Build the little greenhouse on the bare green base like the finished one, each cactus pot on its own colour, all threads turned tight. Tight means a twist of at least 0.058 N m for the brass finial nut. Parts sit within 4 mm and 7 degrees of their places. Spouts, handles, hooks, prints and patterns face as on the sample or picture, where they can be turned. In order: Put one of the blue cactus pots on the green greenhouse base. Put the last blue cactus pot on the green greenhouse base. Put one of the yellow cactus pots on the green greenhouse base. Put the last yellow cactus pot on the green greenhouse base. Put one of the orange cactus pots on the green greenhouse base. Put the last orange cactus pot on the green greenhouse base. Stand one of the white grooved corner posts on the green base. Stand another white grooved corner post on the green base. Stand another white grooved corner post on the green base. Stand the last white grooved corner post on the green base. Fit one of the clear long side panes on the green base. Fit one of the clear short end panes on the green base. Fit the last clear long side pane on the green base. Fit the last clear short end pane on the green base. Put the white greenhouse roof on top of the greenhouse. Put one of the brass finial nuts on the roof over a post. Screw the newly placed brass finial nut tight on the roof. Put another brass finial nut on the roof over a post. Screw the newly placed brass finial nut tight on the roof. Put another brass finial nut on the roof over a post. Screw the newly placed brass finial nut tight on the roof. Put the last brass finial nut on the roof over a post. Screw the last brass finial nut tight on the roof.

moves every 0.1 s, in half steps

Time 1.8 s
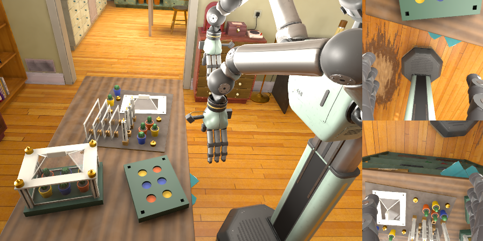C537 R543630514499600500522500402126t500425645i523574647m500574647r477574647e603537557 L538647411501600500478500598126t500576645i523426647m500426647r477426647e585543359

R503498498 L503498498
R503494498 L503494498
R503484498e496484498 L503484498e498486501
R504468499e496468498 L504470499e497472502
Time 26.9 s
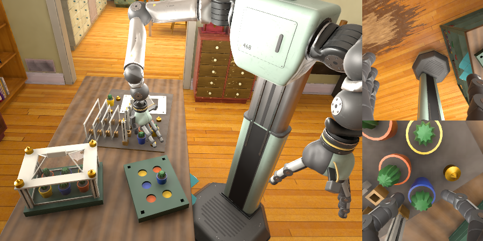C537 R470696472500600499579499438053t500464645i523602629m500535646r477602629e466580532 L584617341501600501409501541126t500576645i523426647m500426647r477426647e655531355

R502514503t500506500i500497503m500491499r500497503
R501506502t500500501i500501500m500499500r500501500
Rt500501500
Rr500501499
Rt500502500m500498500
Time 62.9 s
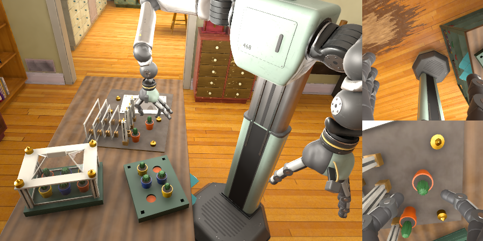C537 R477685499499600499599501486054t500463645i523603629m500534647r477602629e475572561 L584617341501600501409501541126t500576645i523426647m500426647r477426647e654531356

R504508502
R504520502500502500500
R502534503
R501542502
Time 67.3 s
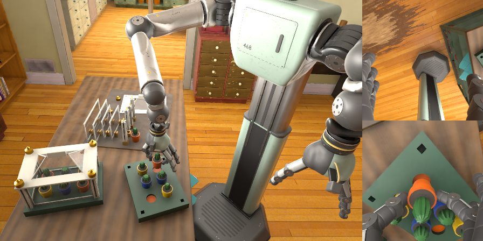C537 R492689427500600499595499469036t500472645i523578645m500525646r477578645e471581489 L585617341501600501409501541126t500576645i523426647m500426647r477426647e655531356

R500512503
hold
hold
R500498503
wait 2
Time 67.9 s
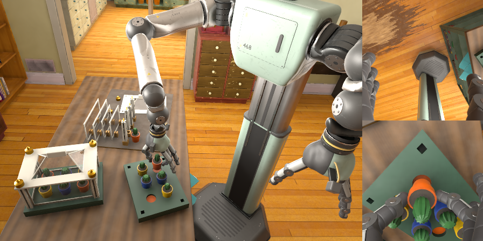C537 R492690427500600499595500469036t500472645i523578645m500525646r477578645e471582489 L584617341501600501409501541126t500576645i523426647m500426647r477426647e655531356

hold
R498498504
hold
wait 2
R501506504
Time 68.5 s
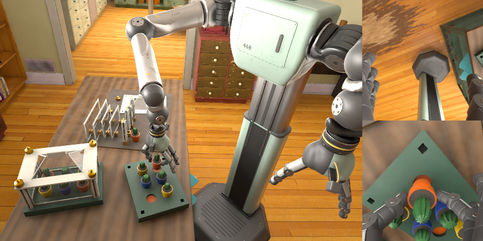C537 R492690427500600499595499469036t500472645i523578645m500525646r477578645e471582489 L584617341501600501409501541126t500576645i523426647m500426647r477426647e655531356

R502512503
R502516503
R502518503499500498500
R501516504
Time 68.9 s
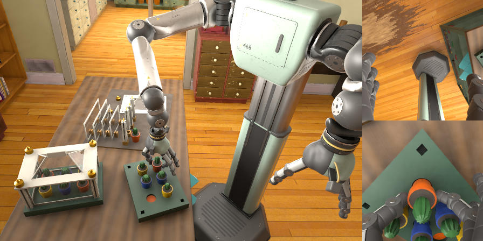C537 R492694427501600499595499469036t500472645i523578645m500525646r477578645e472585489 L584617341501600501409501541126t500576645i523426647m500426647r477426647e655531356

R500510503
R500504503
hold
hold
R501502502500502500500t500507498m500488497
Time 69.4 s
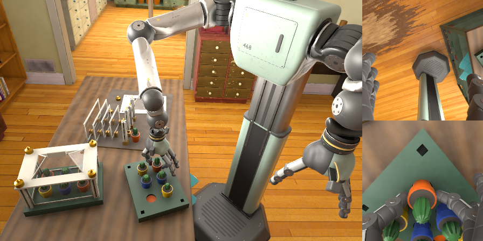C537 R492695427501600498595499469036t500472645i523578645m500525646r477578645e472585489 L585617341501600501409501541126t500576645i523426647m500426647r477426647e655531356

Rt500502499m500496499
Rt500499500m500501500
hold
R500500503500498500500t500499500m500501500
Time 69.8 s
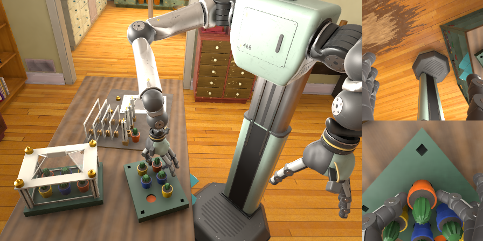C537 R492695427501600498595499468039t500470645i523578645m500526646r477578645e472586489 L584617341501600501409501541126t500576645i523426647m500426647r477426647e655531356

Rm500501500
Rt500497500m500503500
Rt500494500i500508496m500508500r500508496
Rt500493500i500514492r500514493
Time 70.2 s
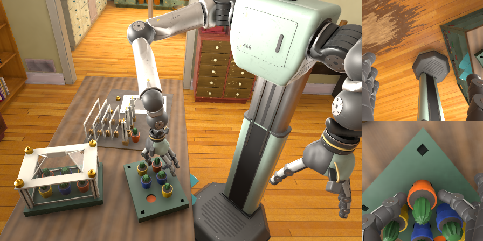C537 R492695427501600499595499469047t500467645i523582643m500531647r477582643e472586489 L584617341501600501409501541126t500576645i523426647m500426647r477426647e655531356

Rt500496500i500516491r500514492
Ri500515490r500513491
R502496503t500499500i500511491r500512491
R502482503i500505495
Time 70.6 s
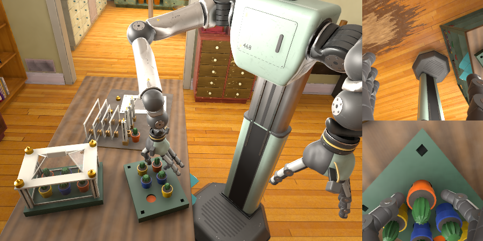C537 R492695427501600499595499469053t500464645i523597634m500535646r477599632e472586489 L584617341501600501409501541126t500576645i523426647m500426647r477426647e655531356

R500464503500502500500i500504496
R497440505500506500500i500502498r500502498e489462506
R493424513500510500500
R480430536500520500500
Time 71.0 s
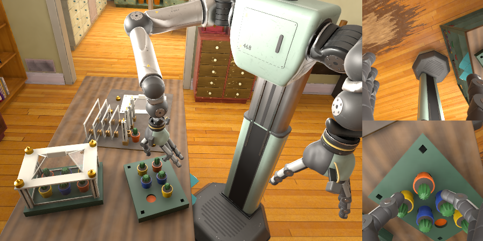C537 R491681429500600498593499463053t500464645i523595635m500535646r477602630e469578492 L585617341501600501409501541126t500576645i523426647m500426647r477426647e655531356

R467450559500530500500i500504497
R460468572500534500500
R457480577500536500500i500505496
R455488579500536500500i500504496
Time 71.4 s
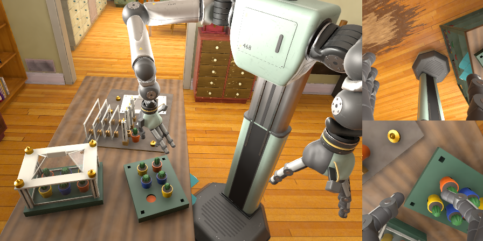C537 R482675444500600498580499440053t500464645i523599632m500535646r477602629e465574508 L584617341501600501409501541126t500576645i523426647m500426647r477426647e655531356

R454492577502536499500i500504496
R457498577503536500500e498494572
R455502579501536502500i500503498e501490573
R457508575500534500500
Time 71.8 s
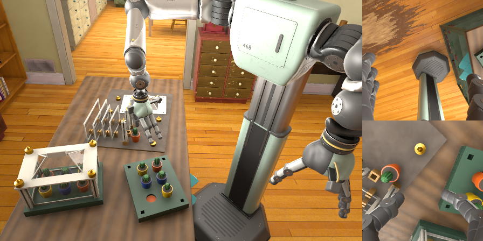C537 R472675461499600499561499421053t500464645i523600632m500535646r477602629e465573526 L584617341501600501409501541126t500576645i523426647m500426647r477426647e655531356

R457514572500534500500i500504496
R462518565500530500500i500502498
R471524553500526500500
R480528536501520502500
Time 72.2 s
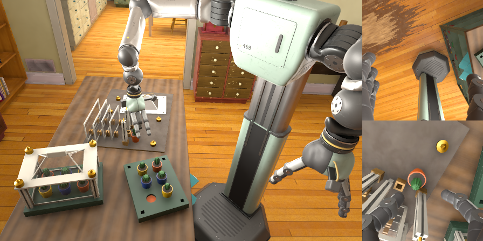C537 R464680474500600499543499410053t500464645i523602629m500535646r477602629e467574539 L584617342501600501409501541126t500576645i523426647m500426647r477426647e655531356

R487528523501516502500
R496522511500510500500
R501516504500504500500
hold
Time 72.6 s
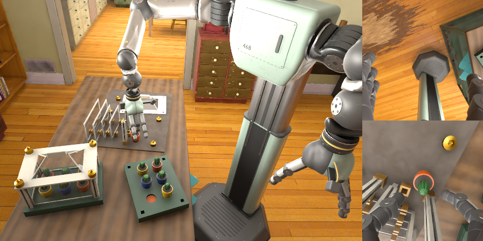C537 R463685476499600499537500407053t500464645i523602629m500535646r477602629e467576540 L584617341501600501409501541126t500576645i523426647m500426647r477426647e655531356

R501502502
hold
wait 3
R502498499
R503498498
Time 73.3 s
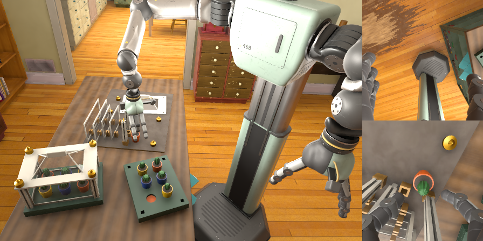C537 R463685475499600499537500407053t500464645i523602629m500535646r477602629e467577540 L584617341501600501409501541126t500576645i523426647m500426647r477426647e655531356

hold
hold
hold
R502508503
R502522503
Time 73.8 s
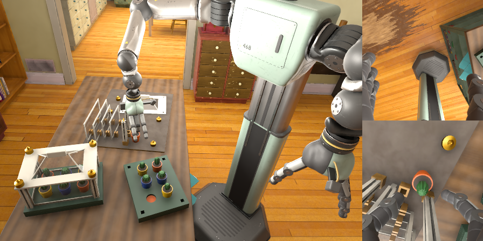C537 R463686475499600499537500407053t500464645i523602629m500535646r477602629e467577540 L584617341501600501409501541126t500576645i523426647m500426647r477426647e655531356

R501534502
R501542502
R500542500e499516483
R501536502t500502500m500498500e499510486
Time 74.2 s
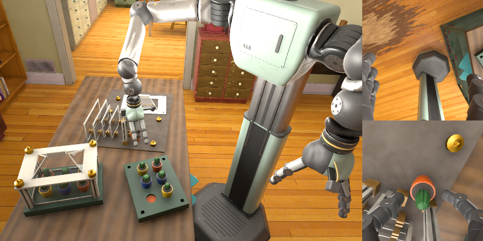C537 R463693475499600500537500407053t500464645i523602629m500535646r477602629e467581537 L584617341501600501409501541126t500576645i523426647m500426647r477426647e655531356

R503524500m500496500
R502514503t500506500i500497503m500491499r500497503
R502506503t500501500i500501500m500499500r500501500
hold
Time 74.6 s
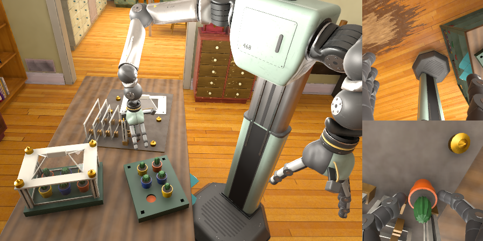C537 R463698475499600499537500407045t500467645i523602630m500529646r477602630e467582536 L584617341501600501409501541126t500576645i523426647m500426647r477426647e655531356

Rt500499500
Rt500504500m500496500
Rt500505500
hold
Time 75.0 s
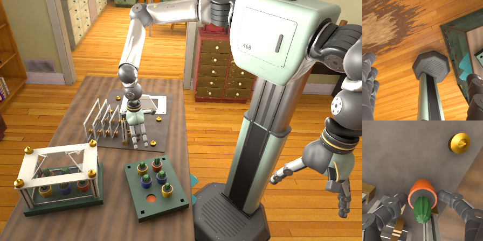C537 R463698475499600499537500407041t500469645i523602630m500528646r477601630e467582536 L584617341501600501409501541126t500576645i523426647m500426647r477426647e655531356

Rt500505500m500495500
Rt500505500m500495500
Rt500501500m500499500
Rt500504499i500499500m500494498r500500499
Rt500507498i500497503m500488496r500497503
Rt500510497i500494505m500485495r500494505
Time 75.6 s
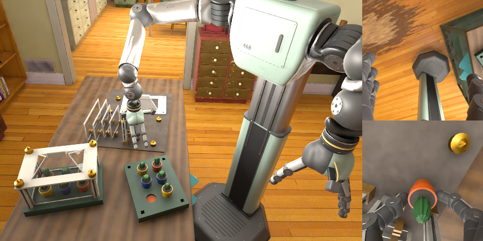C537 R463698475499600499537500407037t500471645i523599633m500526646r477599632e467582536 L584617341501600501409501541126t500576645i523426647m500426647r477426647e655531356

Ri500493505m500486496r500493505
Rt500510497i500493505m500486496r500493505
Ri500493505r500493505
Ri500493504m500485496r500493504
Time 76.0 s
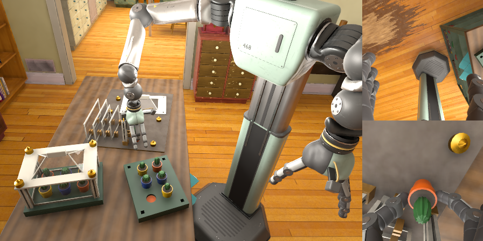C537 R463698475499600499537500407036t500472645i523591638m500526646r477591638e467582536 L584617341501600501409501541126t500576645i523426647m500426647r477426647e655531356

hold
Ri500495503r500496503
R501490502i500494503r500494503
R501476502t500509498r500496502
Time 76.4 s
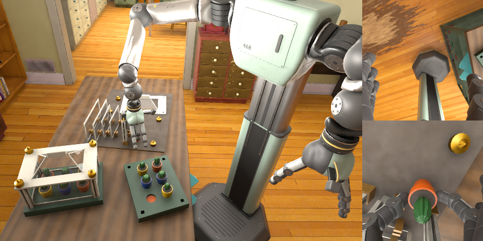C537 R463698475499600499537500407036t500472644i523585642m500526646r477586642e467582536 L584617341501600501409501541126t500576645i523426647m500426647r477426647e655531356

R504458489497496500500r500499500
R512442467500490500500i500497501r500499500
R519436444500484500500i500497501r500497501
R526444423500480500500
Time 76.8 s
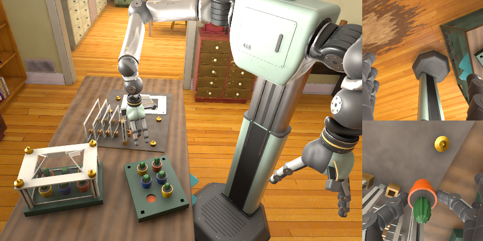C537 R465687469499600498544499410036t500472645i523579645m500525646r477581644e466578533 L584617342501600500409501541126t500576645i523426647m500426647r477426647e655531356

R529454411500478500500r500497501
R531460404500478500500e493484407
R531466404500478500500
R531468404500478500500
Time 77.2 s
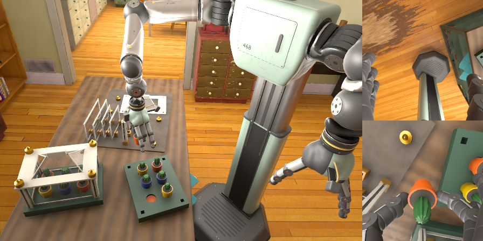C537 R471678448500600498558499418036t500472645i523578645m500525646r477578645e465575516 L584617341501600501409501541126t500576645i523426647m500426647r477426647e655531356

R534472404500478500500
R533476406500478500500
R531480404500478500500
R532482401498478501500e529490398
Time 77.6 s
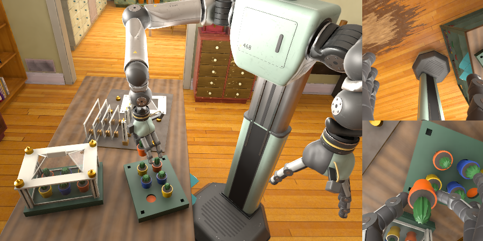C537 R479673427500600499571499429036t500472645i523578645m500525646r477578645e468574495 L584617341501600501409501541126t500576645i523426647m500426647r477426647e655531356

R532486401498478501500e537490395
R533492403500478500500e546488397
R531502404500478500500e557486394
R529512408498478501500e563496402
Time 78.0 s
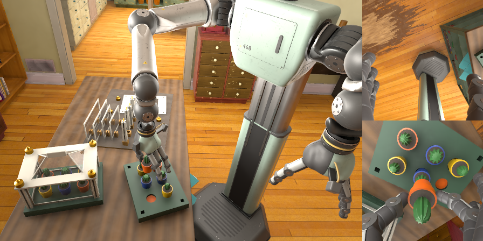C537 R486672405500600499582499442036t500472645i523578645m500525646r477578645e478571473 L584617341501600501409501541126t500576645i523426647m500426647r477426647e655531356

R525528422498480501500
R517550451498484501500
R509562475498490501500
R502556493
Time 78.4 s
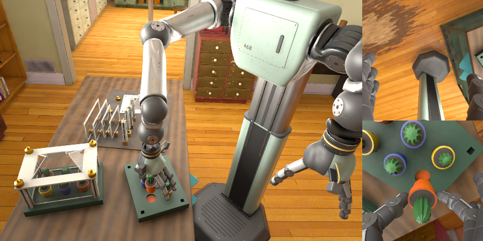C537 R490680392500600500588500452036t500472645i523578645m500525646r477578645e489577459 L585617341501600501409501541126t500576645i523426647m500426647r477426647e655531356

R500544503
R499530506
R501518504
hold
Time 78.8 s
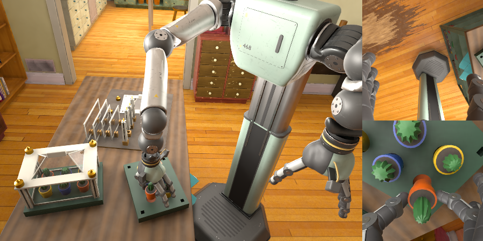C537 R490690392500600499588500453036t500472645i523578645m500525646r477578645e491582458 L584617341501600501409501541126t500576645i523426647m500426647r477426647e655531356

hold
hold
hold
hold
hold
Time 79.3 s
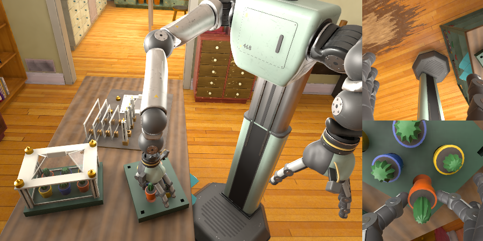C537 R490690392500600499588500452036t500472645i523578645m500525646r477578645e491582458 L584617341501600501409501541126t500576645i523426647m500426647r477426647e655531356

R501498507
hold
hold
hold
R502504503
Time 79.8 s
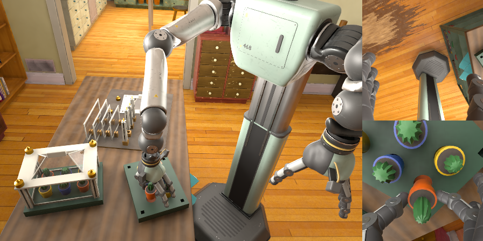C537 R489690392500600499588500452036t500472645i523578645m500525646r477578645e491582459 L584617341501600501409501541126t500576645i523426647m500426647r477426647e655531356

R501512502499500498500
R501516502
R500518503
R501516504
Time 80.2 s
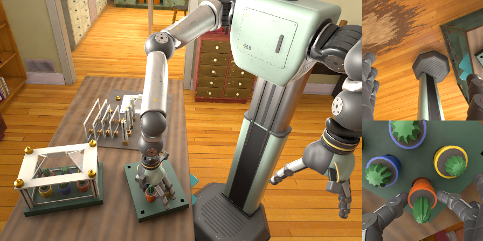C537 R490693392500600499588499452036t500472645i523578645m500525646r477578645e492584458 L584617341501600501409501541126t500576645i523426647m500426647r477426647e655531356

R501510504
R501504504
hold
hold
Rt500505499m500493499
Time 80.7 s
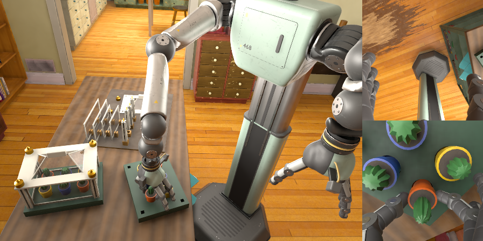C537 R490695392500600498588499452036t500472645i523578645m500525646r477578645e493585458 L585617341501600501409501541126t500576645i523426647m500426647r477426647e655531356

R500500503502502499500t500499500m500499500
Rm500501500
R502500503500498500500t500499500
Rt500499500
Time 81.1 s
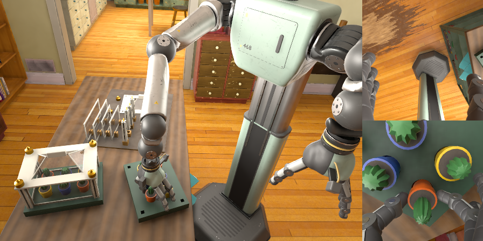C537 R490695392501600499588499453039t500471645i523578645m500527646r477578645e493586457 L584617341501600501409501541126t500576645i523426647m500426647r477426647e655531356

Rt500499500m500501500
Rt500495500i500502499m500505500r500502499
Rt500492500i500512494m500508500r500512494
Rt500494500i500517491r500517491
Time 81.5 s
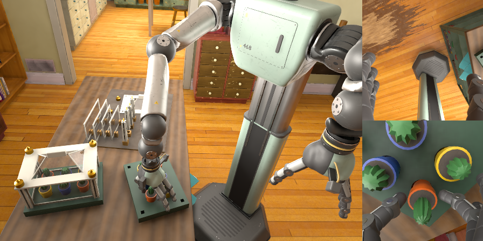C537 R490695392501600499588499453049t500466645i523585642m500532646r477585642e493586457 L584617341501600501409501541126t500576645i523426647m500426647r477426647e655531356

Ri500516490m500504500r500516490
R500496503i500511492r500512492
R500480503i500507494r500507494
R499460506i500509493r500508493
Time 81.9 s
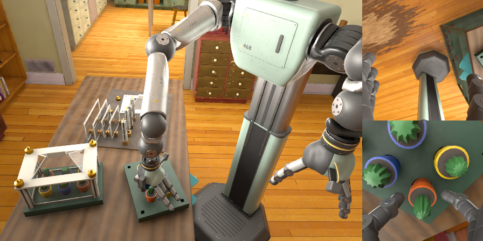C537 R490694392501600499588499453053t500464645i523596635m500535646r477597634e493585457 L584617341501600501409501541126t500576645i523426647m500426647r477426647e655531356

R496436514500498500500
R491420525500496500500i500504496r500504496
R478426550500492500500r500504496
R465442578500486500500t500501500m500499500r500503497
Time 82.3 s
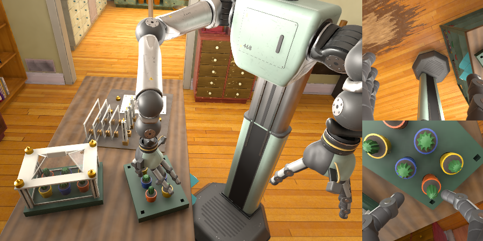C537 R487679397500600499590500456054t500464645i523602629m500535646r477599632e484575465 L585617341501600501409501541126t500576645i523426647m500426647r477426647e655531356

R456456593500484500500t500505500m500495500
R454464597500486500500t500508500m500492500
R453468598502486499500t500504500m500497500r500503497
R454472597502486499500t500504499i500498502m500494499r500502498
